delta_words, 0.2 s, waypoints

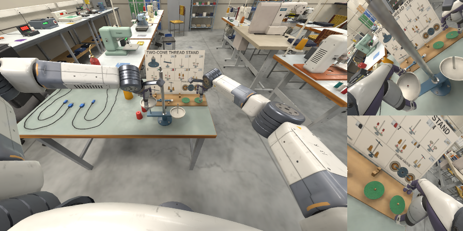R 176 496 627, 0 100 0, 0 0 100, 68, tips 15 5 125, 24 88 126, 6 88 125, -10 40 66, -21 39 59. L -133 403 460, 0 100 0, 0 0 -100, 81, tips 15 -1 125, 23 -99 126, 6 -95 125, -10 -43 56, -22 -42 51. Camera 558, 0 74 67, 100 0 0

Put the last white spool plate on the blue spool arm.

R right 0 open 1t500499500i500500500m500500500r500500501l500500500 L down 4 tipaway 0 close 15t500486501i500504501m500509500r500501500l501500500
